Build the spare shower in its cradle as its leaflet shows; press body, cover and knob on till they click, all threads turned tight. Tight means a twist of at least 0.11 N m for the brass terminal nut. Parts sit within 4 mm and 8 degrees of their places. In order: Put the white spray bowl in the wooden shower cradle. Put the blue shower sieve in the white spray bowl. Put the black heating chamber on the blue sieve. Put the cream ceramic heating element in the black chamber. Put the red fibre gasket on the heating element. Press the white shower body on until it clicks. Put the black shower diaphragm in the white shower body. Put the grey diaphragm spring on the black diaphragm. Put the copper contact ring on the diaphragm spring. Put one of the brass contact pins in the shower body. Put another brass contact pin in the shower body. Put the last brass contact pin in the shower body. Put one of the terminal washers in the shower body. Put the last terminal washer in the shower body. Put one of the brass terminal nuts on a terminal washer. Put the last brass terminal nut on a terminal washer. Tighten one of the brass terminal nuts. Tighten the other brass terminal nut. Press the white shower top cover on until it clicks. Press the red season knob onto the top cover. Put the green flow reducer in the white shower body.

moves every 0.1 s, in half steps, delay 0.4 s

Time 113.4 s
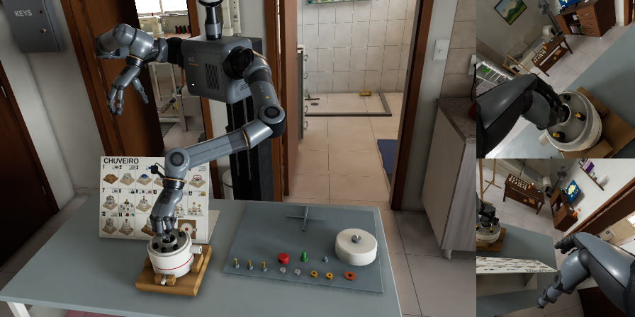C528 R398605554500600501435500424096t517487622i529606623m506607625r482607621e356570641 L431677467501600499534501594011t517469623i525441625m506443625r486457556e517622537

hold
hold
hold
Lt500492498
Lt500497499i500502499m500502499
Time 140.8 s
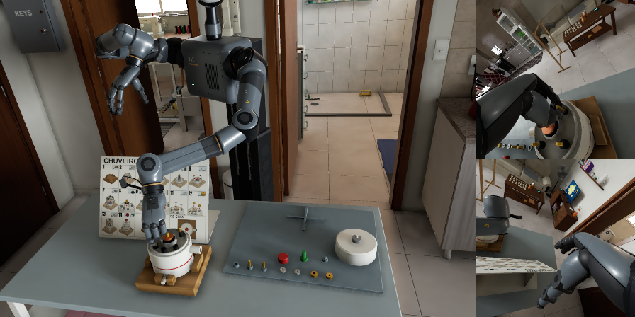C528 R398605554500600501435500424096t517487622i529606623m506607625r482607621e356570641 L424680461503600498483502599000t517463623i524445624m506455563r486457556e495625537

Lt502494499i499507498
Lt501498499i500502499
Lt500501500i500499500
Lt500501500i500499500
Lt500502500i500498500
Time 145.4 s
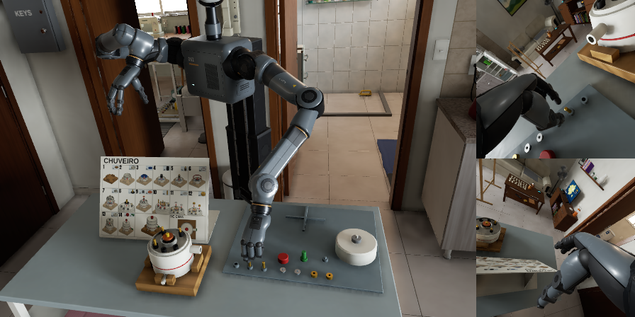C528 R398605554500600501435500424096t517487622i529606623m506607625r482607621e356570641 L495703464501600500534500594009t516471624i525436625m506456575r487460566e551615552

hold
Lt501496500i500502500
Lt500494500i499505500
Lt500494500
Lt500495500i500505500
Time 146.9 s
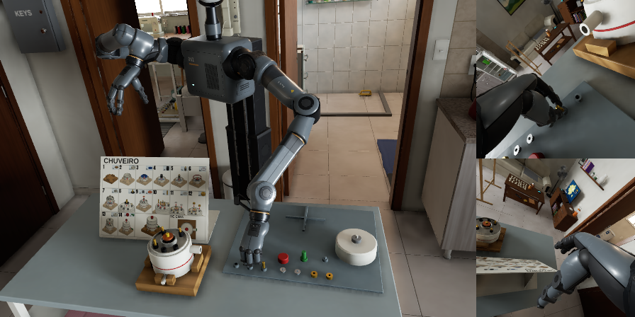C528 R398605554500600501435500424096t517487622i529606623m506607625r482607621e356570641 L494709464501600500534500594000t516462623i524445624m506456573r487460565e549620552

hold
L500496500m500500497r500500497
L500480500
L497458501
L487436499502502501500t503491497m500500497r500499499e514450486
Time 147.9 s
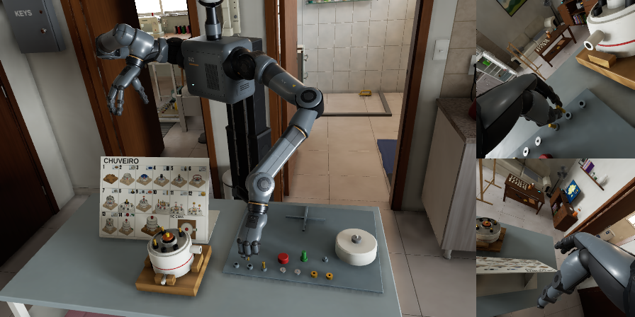C528 R398605554500600501435500424096t517487622i529606623m506607625r482607621e356570641 L492699464501600500535500594000t516462623i524445625m506456564r487459558e551614551

L408448486500524500500
L408450486500522500500
L408450486500520500500
L408448488500522500500
L408448488500522500500
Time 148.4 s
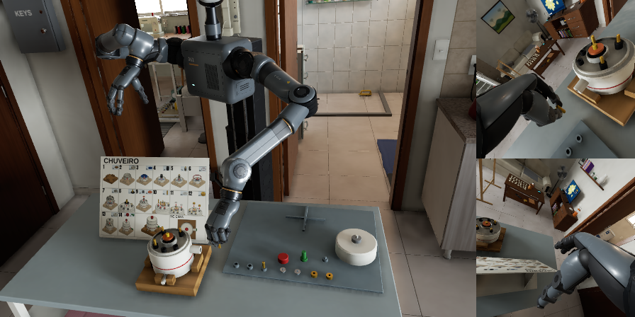C528 R398605554500600501435500424096t517487622i529606623m506607625r482607621e356570641 L469683461501600500553500585000t516462623i524445625m506455563r487458557e545609544

L410454487498522499500
L417466487498522499500
L428486490500518500500
L453518494500510500500
L477542497
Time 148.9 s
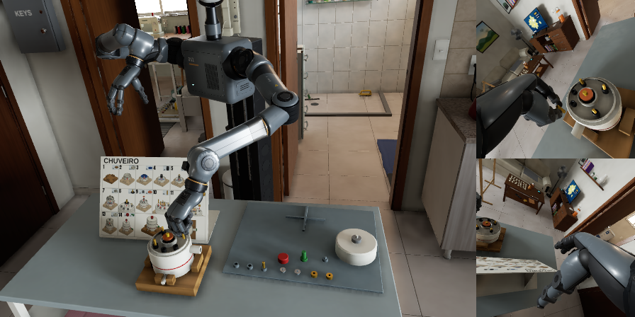C528 R398605554500600501435500424096t517487622i529606623m506607625r482607621e356570640 L444669457501600500569499572000t516462623i524445625m506455563r487458557e529610535

L494542498
L501528498
L502516501t504491497i499510496r500499500
L501508503
L499504502
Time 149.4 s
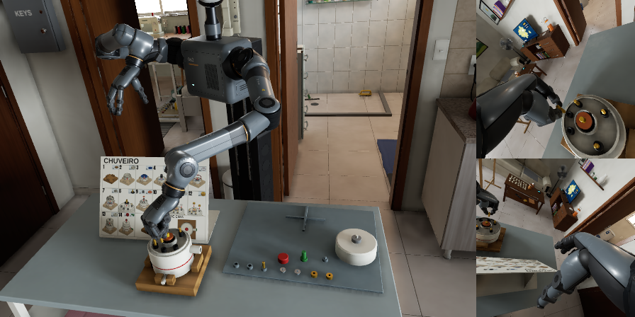C528 R397605554500600501435500424096t517487622i529606623m506607625r482607621e356570641 L430672455502600500577499564000t516462623i524445625m506455563r487458557e513613532

hold
hold
hold
L500502500499500502500
L502504501498500504500
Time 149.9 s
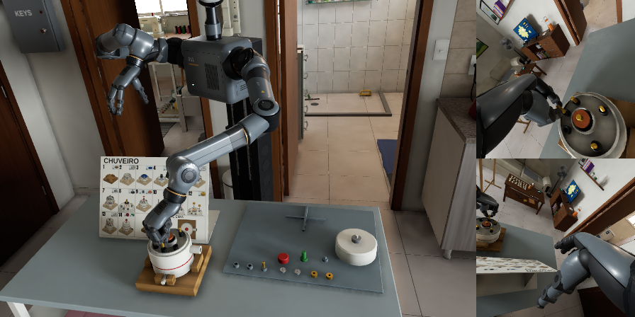C528 R398605554500600501435500424096t517487622i529606623m506607625r482607621e356570641 L431676455502600499576499565000t516462623i524445625m506455563r486457557e512615533

L501508503
L500510500499500502500
L500510500
L500510500
L499512502
L499512502
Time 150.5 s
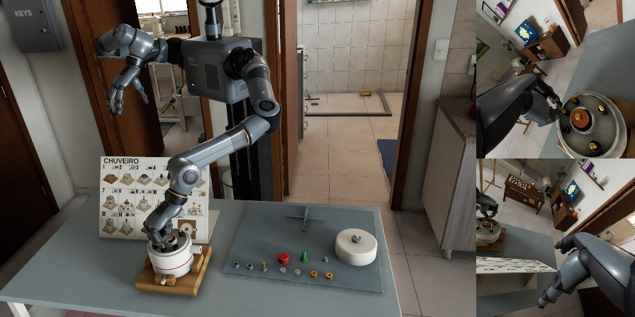C528 R398605554500600501435500424096t517487622i529606623m506607625r482607621e356570641 L431677455500600499576501564000t516462623i524445625m506455563r486457557e513615533

L500510500
hold
hold
hold
Li499509496
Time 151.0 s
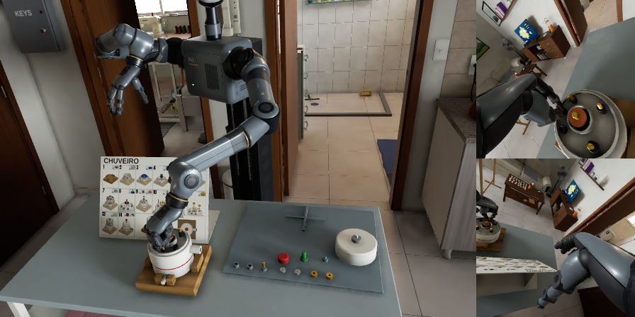C528 R398605554500600501435500424096t517487622i529606623m506607625r482607621e356570641 L431680455499600499576501564000t516462623i524445625m506455563r486457557e512617534

Lt502496499i500504499
Lt500501500i500499500
hold
Lt500502500i500499500
Lt500502500i500498500
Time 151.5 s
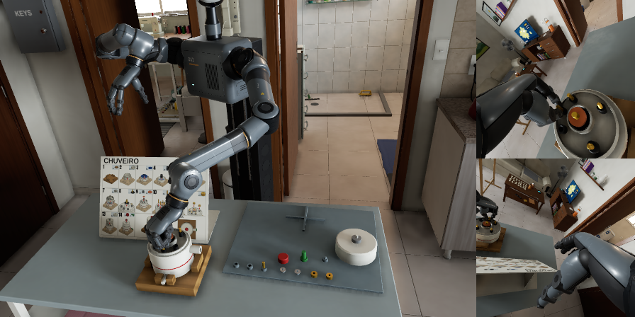C528 R398605554500600501435500424096t517487622i529606623m506607625r482607621e356570641 L431680455499600499576501564000t516462623i524445624m506455563r486457557e512617534

Lt500503500i500497500
Li500497500
Lt500503500m500501504r500501504
Lt501502500m500502507r500502506
Li500499500m500501508r500502507
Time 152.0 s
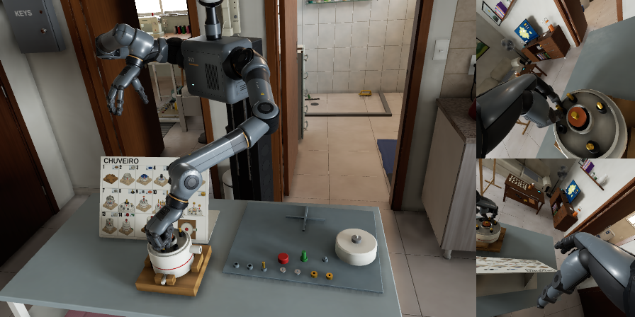C528 R398605554500600501435500424096t517487622i529606623m506607625r482607621e356570641 L431681455500600499576501564000t516465623i524442625m506455563r486457557e512617534

Lm500500506r500501505
Lm500500505r500500504
Lm500500503
Lm500500502
hold
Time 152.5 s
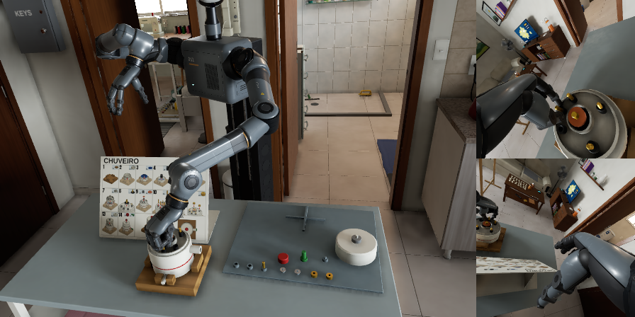C528 R398605554500600501435500424096t517487622i529606623m506607625r482607621e356570641 L431680455499600499576501564004t517468623i525439625m506457570r487460563e512617534

L500486500
L502464501t500501500i500499500e511480494
L513446501500498500500t500504500i500497500e526470494
L530438506502492501500
L560460507502484501500
L588500508501474498500
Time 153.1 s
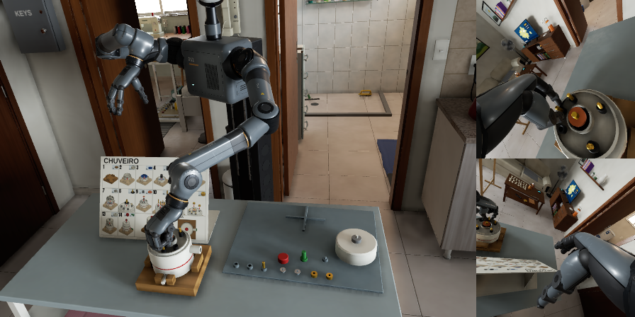C528 R398605554500600501435500424096t517487622i529606623m506607625r482607621e356570641 L431680455499600499576501564004t517468623i525439625m506456575r487459566e512617533

L602530510501470498500
L606538511502468501500
L606538511502468501500
L603538512503470499500
L603538512501470498500
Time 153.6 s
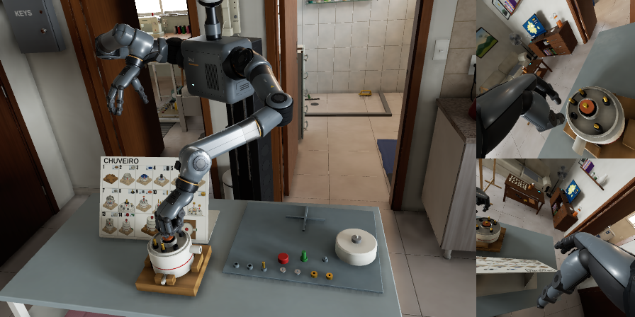C528 R398605554500600501435500424096t517487622i529606623m506607625r482607621e356570641 L443669456500600499568501573009t517472623i525436625m506456575r487459566e526611534

L604538510500468500500
L604538510500468500500
L606538511503468499500
L601538511503470499500
L598540510500470500500
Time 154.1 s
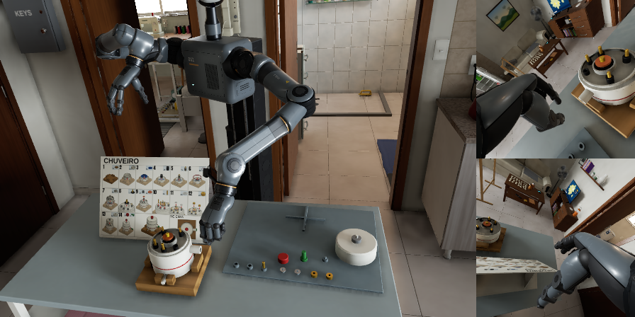C528 R398605554500600501435500424096t517487622i529606623m506607625r482607621e356570641 L472679459500600499544500590009t517472623i525436625m506456575r487459566e544608543

L577544508500476500500e517506518
L548552505500486500500
L523550501501494498500
L508540501
L500524500
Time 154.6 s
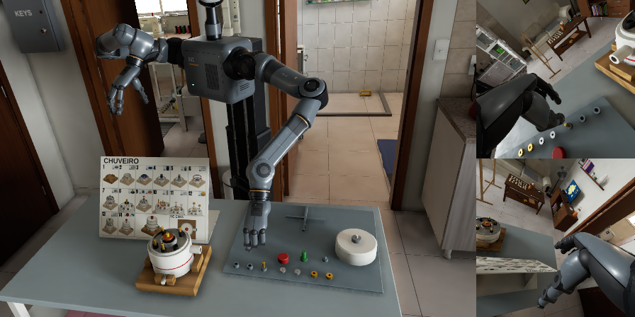C528 R398605554500600501435500424096t517487622i529606623m506607625r482607621e356570641 L500690461500600500516500599009t517472623i525436625m506456575r487459566e555606551

L499514502
hold
hold
L500500500
hold
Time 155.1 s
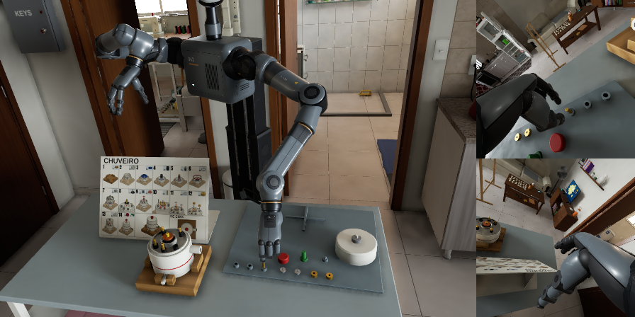C528 R398605554500600501435500424096t517487622i529606623m506607625r482607621e356570641 L506701462501600501509499600009t517472623i525436625m506456575r487459566e554612553

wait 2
L500502500
L494514500
L488526497
L490532498
L494530498
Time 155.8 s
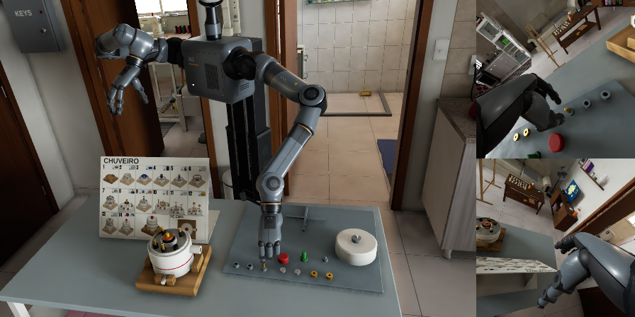C528 R398605554500600501435500424096t517487622i529606623m506607625r482607621e356570641 L506702462501600501509499600009t517472623i525436625m506456575r487459566e554613553

L498518499
hold
L501500503
Lt500498500i500503500
Lt500495500i500505500
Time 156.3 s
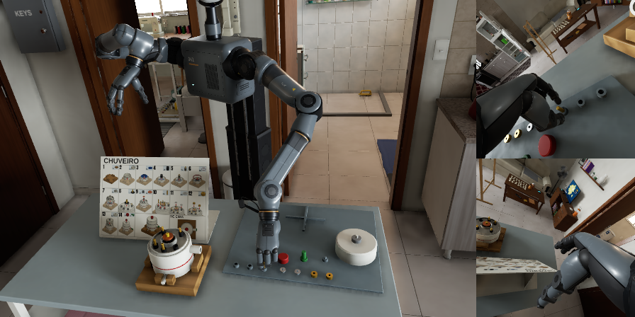C528 R398605554500600501435500424096t517487622i529606623m506607625r482607621e356570641 L505709462501600501509499600009t517472623i525436625m506456575r487459566e551619553

hold
Lt500496500i500505500
Lt500497500i500505500
Lt500497500i500505500
Lt500497500i500506500
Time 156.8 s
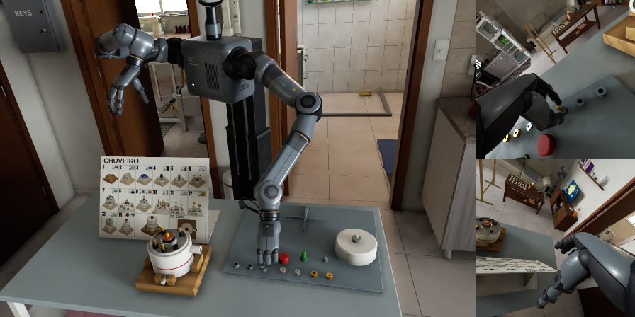C528 R398605554500600501435500424096t517487622i529606623m506607625r482607621e356570641 L505709462501600501509499600005t517469623i525439625m506456575r487459566e551619553

Lt500500501i500501499
Lt501497499i500505498
L500500500t501492497i499508496m500500497r500500497
Lt501489496i499510496
Lm500500497r500500497
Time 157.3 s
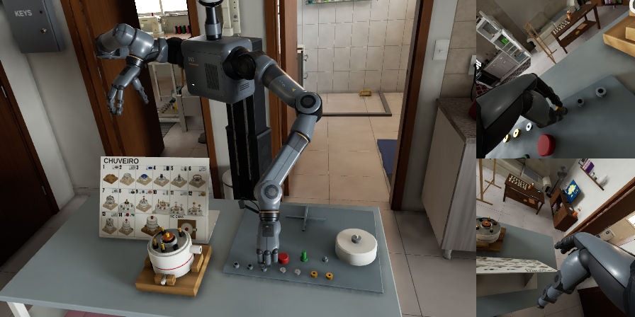C528 R398605554500600501435500424096t517487622i529606623m506607625r482607621e356570641 L505709462501600501509499600000t517465624i524445626m506456575r487459566e551619553

Lt502491497i499510496m500500497r500500497
Lm500500497
Lm500500497r500500497
L500496500
L500478500m500500497r500499497
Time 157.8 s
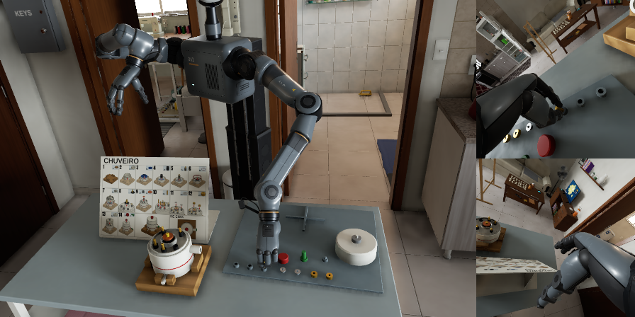C528 R398605554500600501435500424096t517487622i529606623m506607625r482607621e356570641 L505709462501600501509499600000t516464623i524446625m506456571r487459563e551619553

L497454501
L482432501
L461422499t503494499i499507498m500499498r500499498
L432428496t503495499i500506498r500499499
L409442495t503496499i500505498e471496471
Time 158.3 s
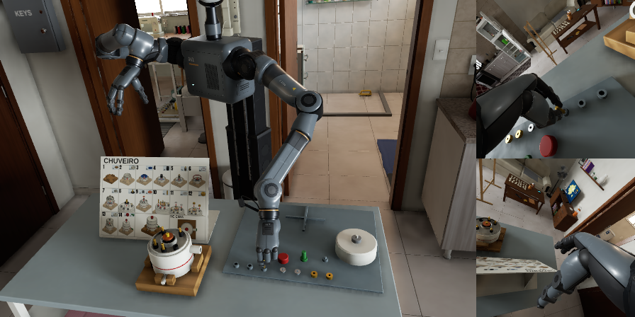C528 R398605554500600501435500424096t517487622i529606623m506607625r482607621e356570641 L505706462501600500509499600000t516464623i524446625m506456567r487459559e551618553

L399452493t502496499i499504498m500500501r500500502e459510468
L397452492m500500502r500501502e453516468
L398452495r500501502
L398452495
L400454496
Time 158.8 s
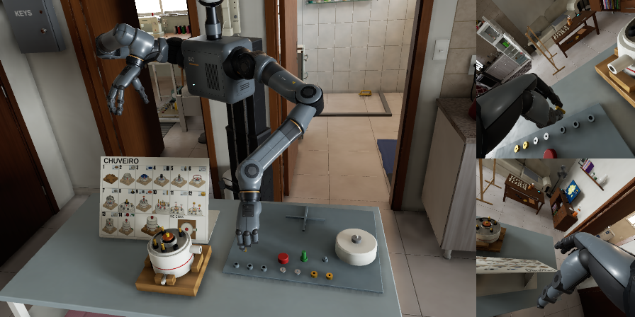C528 R398605554500600501435500424096t517487622i529606623m506607625r482607621e356570640 L488688461501600500509500600000t516465623i524446625m506455564r486457557e551611549

L399452493501500498500
L399452493
L405460493
L424488497
L447514498
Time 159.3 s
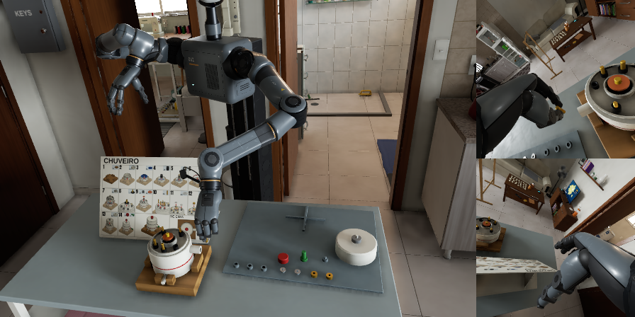C528 R398605554500600501435500424096t517487622i529606623m506607625r482607621e356570641 L460675460501600501509499600000t517465623i524446625m506455566r487458559e535616541

L475528498
L492528499
L500520500
L502510501
hold
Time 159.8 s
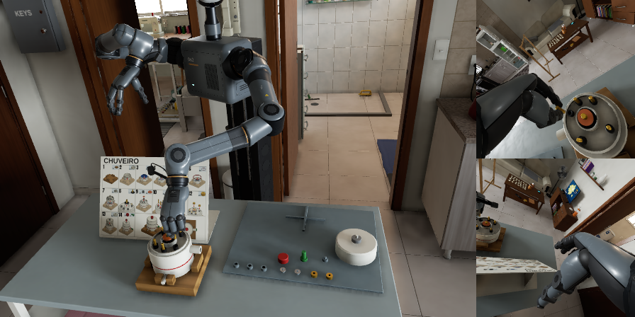C528 R397605554500600501435500424096t517487622i529606623m506607625r482607621e356570641 L440672458502600501509499600000t517465623i524446625m506455566r487458559e517619535

hold
L500500500
hold
hold
hold
L499502502
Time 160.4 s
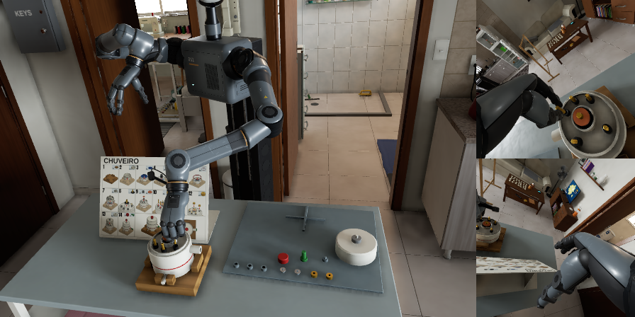C528 R398605554500600501435500424096t517487622i529606623m506607625r482607621e356570641 L440676458502600501509499600000t517465623i524446625m506455566r487458559e515621536

L499504502496500500500
L500508500
L500510500
L500512500
L500512500
L500512500
L500510500e500498500
